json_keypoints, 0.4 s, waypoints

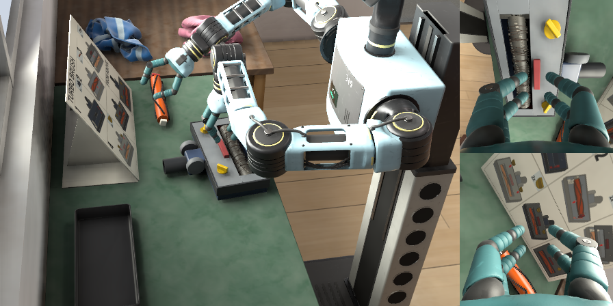R 541 -308 933, 78 23 -58, 61 -48 63, 35, tips 19 -25 131, 19 26 131, -19 26 131, -19 -26 131. L 375 -120 905, 0 0 -100, 100 9 0, 27, tips 19 22 131, 19 -21 131, -19 -21 131, -19 21 131. Base. Camera 635 1158 1905, -16 -76 -63, -98 18 4
{"right": {"points": [446.6, -335.7, 1002.2, 523.9, -295.1, 915.3, 557.4, -321.9, 950.1], "thumb": [18.6, -25.4, 131.0], "index": [18.6, 26.0, 131.4], "middle": [-18.6, 25.8, 131.1], "ring": [-18.6, -25.7, 130.9]}, "left": {"points": [374.7, -119.6, 1025.2, 397.9, -117.4, 905.2, 351.5, -121.6, 905.2], "thumb": [19.0, 21.6, 130.9], "index": [18.6, -21.2, 131.4], "middle": [-18.6, -21.2, 131.2], "ring": [-18.6, 21.2, 131.0]}, "base": [0.0, 0.0, 0.000]}

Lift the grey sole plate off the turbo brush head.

{"right": {"points": [446.7, -335.8, 1002.1, 524.0, -295.2, 915.3, 557.4, -321.9, 950.0], "middle": [-18.6, 26.0, 131.0], "ring": [-18.6, -25.1, 130.8]}, "left": {"points": [375.4, -118.8, 980.8, 400.9, -116.1, 860.7, 349.6, -121.2, 860.8], "thumb": [19.0, 24.1, 130.9], "index": [18.6, -22.6, 131.4], "middle": [-18.6, -22.6, 131.2], "ring": [-18.6, 22.6, 130.9]}, "base": [-0.1, 0.0, 0.000]}
